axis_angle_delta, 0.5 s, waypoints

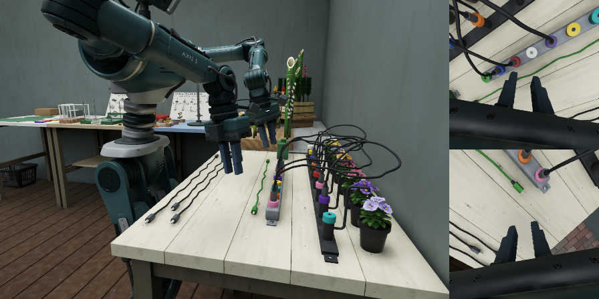R 392 -276 130, 17 -2 -99, 83 -53 16, 23. L 453 10 141, 24 7 -97, -65 -73 -22, 23. Base. Camera 527 -896 322, -24 95 -22, 97 24 0

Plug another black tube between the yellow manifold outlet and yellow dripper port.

right position: -5.5 0.7 -1.4; rotation: -0.84 0.37 0.38 28.2
left position: -8.0 9.6 -1.9; rotation: 0.71 0.50 -0.49 35.7
